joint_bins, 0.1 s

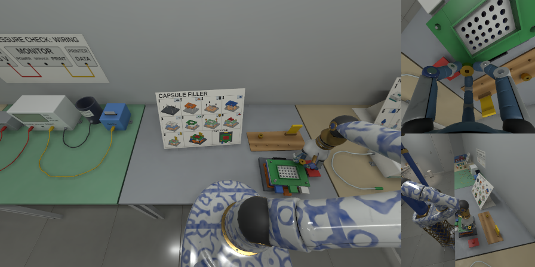R joints 101 43 66 119 -52 53 -30, 313 -304 105, 0 -1 -100, 92 40 0, 25, tips 0 -22 147, 17 10 147, -16 11 147. Torso joints 587. Base. Head 0 55. Camera 12 152 750, 57 0 -82, 0 -100 0

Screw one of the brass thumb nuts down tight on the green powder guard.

122 121 118 128 137 123 161 14 128 133 126 121 124 125 135 124 125 128 128 128 128 128 128
